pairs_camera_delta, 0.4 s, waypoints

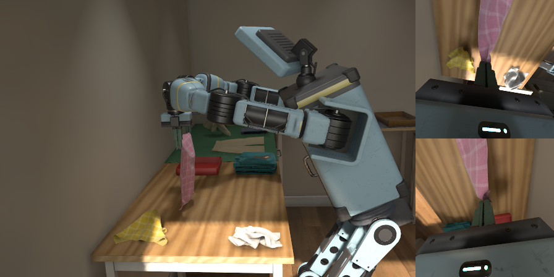R -84 -36 1778, 5 98 21, -99 2 13, 1. L -111 22 1537, 6 97 22, 99 -3 -13, 2. Base. Camera 1430, -6 -97 -22

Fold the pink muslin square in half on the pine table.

R: position x=+0 y=+0 z=+0 grip=-1 | L: position x=+0 y=+0 z=+0 rotation rx=+0.0 ry=+0.0 rz=-0.1 grip=-2 | base forward=+0 left=+0 turn_left=+0.0
